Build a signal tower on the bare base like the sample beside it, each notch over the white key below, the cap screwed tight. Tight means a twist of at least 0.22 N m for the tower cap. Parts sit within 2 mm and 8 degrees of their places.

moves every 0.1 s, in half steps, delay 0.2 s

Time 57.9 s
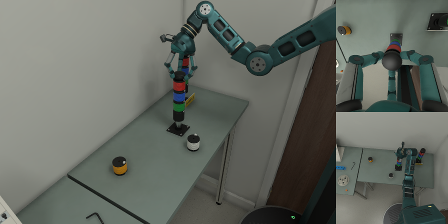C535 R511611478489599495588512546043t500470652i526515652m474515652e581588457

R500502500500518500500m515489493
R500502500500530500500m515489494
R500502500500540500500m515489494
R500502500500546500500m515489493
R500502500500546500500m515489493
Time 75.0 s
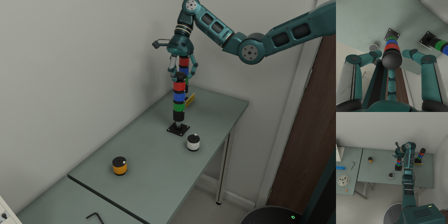C535 R511611477500600500552500586055t500464653i531518653m469518653e573578460

hold
hold
Rt500503500i497498500m503498500
Rt500505500i495497500m505497500
Rt500505500
Rt500505500i495497500m505497500
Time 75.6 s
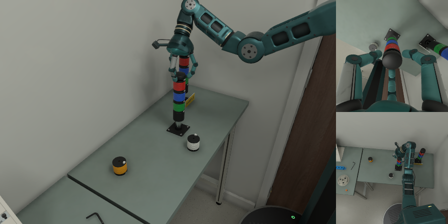C535 R511611477500600500551500586051t500467653i529517653m471517653e573578460

Rt500501500i498499499m502499499
Rt500506498i491495497m509495497
Rt500511495i485491493m515491493
Rt500515494i480489491m519489491
R502500499500504500500
R502498499500522500500
R500498500500544500500
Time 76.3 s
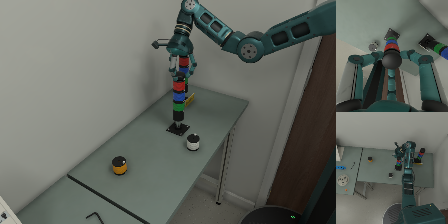C535 R511611477500600500551500586044t500470652i526515652m474515652e573578460

R500498500500554500500
R502498499500554500500
R502498499500554500500
R500498500500552500500
R502498499500540500500
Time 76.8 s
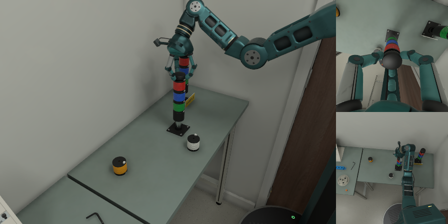C535 R511611477500600500581500559044t500470652i526515652m474515652e577584457

R502498499501526502500
R500498500500520500500
R502498499500518500500
R502498499500518500500
R502498499500522500500
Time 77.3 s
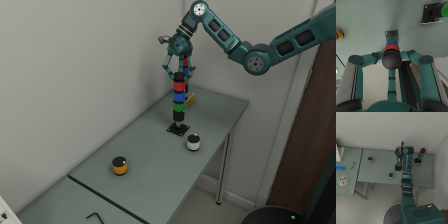C535 R511611477500600500594500533044t500470652i526515652m474515652e578587454

R502498499500536500500
R502498499500546500500
R502498499500538500500
R502498499500528500500
R502498499502522499500
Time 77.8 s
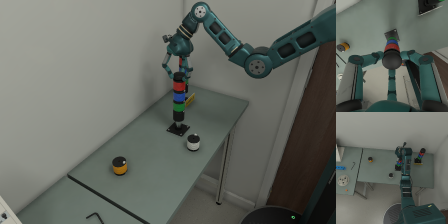C535 R511611477500600500600500505044t500470652i526515652m474515652e579589452

R502498499502520499500
R502498499500520500500
R500498500500520500500
hold
hold
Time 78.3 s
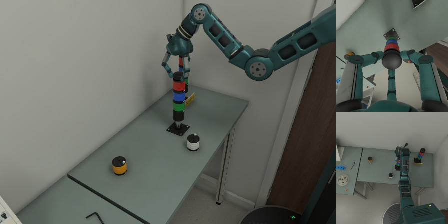C535 R511611477500600500599500488044t500470652i526515652m474515652e579589450

hold
hold
R503498501
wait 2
Rt500507498i491494497m509495497
Rt500501500i499500500m501500500
Rt500499500i501500500m499500500
R500498500500504500500t500499500i501501500m499501500
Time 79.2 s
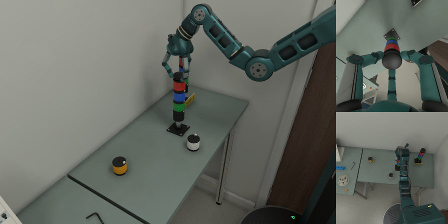C535 R511611477500600500599500485046t500469652i527516653m473515652e579590450

R500498500t500499500i502501500m498501500
Rt500498500i502501500m498501500
Rt500497499i503502499m498501499
hold
Rt500499500i502501500m498501500
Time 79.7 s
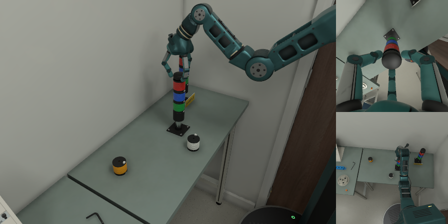C535 R512611478500600500599500483052t500465652i530517653m471517653e578589450

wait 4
Rt500499500
hold
R500502500
hold
hold
hold
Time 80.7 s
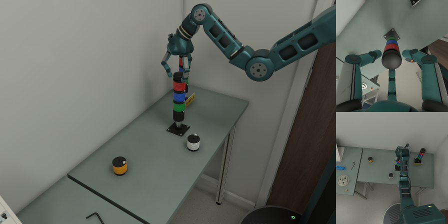C535 R512611478500600500599500483056t500463652i532518652m469518652e579590450

R502486499t500495500i505503500m495503500
R505470497t500492500i507504500m493504500
R514454493502500504500m493504500
R527452486503500505500
R533464486502500508500
R533480486502500508500
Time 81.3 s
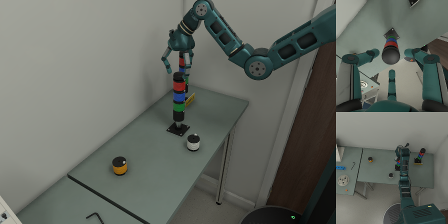C535 R514604477498600501599502483070t500456652i538522652m463521653e578589450

R524492490503500505500
R516498492502500504500
R511500495502500504500
R511502495
R519502493502500504500
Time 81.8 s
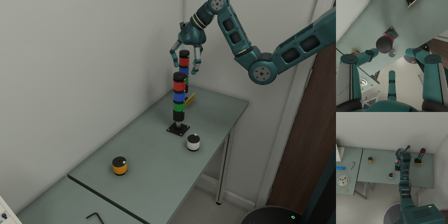C535 R520600473492600504598509484072t500456652i538522652m462522652e582593448

R528506488504500507500
R544514480506500512500
R560524472509500518500
R573540467509500522500
R580550464510500524500
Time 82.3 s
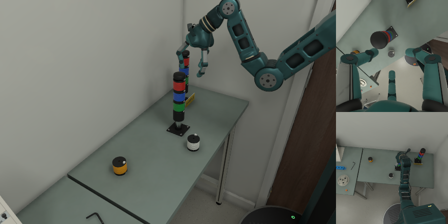C535 R528602470484598508597517484072t500456652i538522652m462522652e594602443

R573550467508500521500
R560544472507500514500
R540534482505500509500
R523524488
R509512495
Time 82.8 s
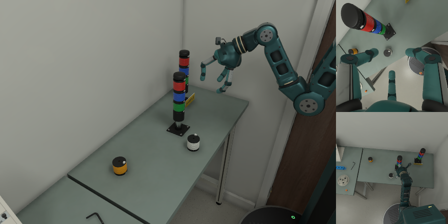C535 R546614462466593515592536486072t500456652i538522652m462522652e624613427

R502504499
hold
hold
hold
hold
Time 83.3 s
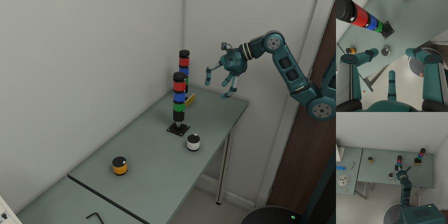C535 R548616461465593516592537486072t500456652i538522652m462522652e627614426

hold
hold
hold
hold
hold
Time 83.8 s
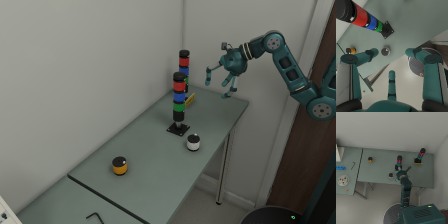C535 R548616461466593515592537486072t500456652i538522652m462522652e627614426

hold
hold
hold
hold
hold
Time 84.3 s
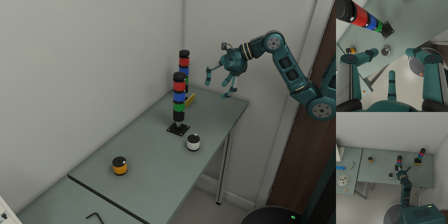C535 R548616461465593515592537486072t500456652i538522652m462522652e627614426

done
